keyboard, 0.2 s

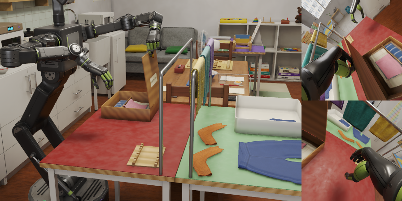R -239 494 1807, 16 98 10, 97 -13 -22, 50, tips 15 14 124, 21 79 125, 4 79 125, -12 80 122, -27 82 109. L 2 396 2129, 7 100 -1, 24 0 97, 0, tips 17 -39 122, 17 -57 124, 7 -45 63, -10 -43 56, -22 -42 51. Base. Camera 1527, 0 30 95, 100 1 0

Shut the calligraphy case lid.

L> a21 f4 w5 thumb -1 4 3 index -1 -5 3
